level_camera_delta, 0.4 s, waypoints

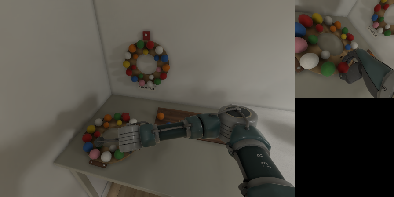R -83 520 346, 0 100 0, -13 0 99, 34, tips 14 22 124, 24 72 125, 6 71 125, -10 43 56, -22 41 51. Base. Head -7 36. Camera 559, 0 58 81, 100 0 0

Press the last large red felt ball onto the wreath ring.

R500497500500500500485t502519496i499490498m500491498r500500500l500500500 B500500500
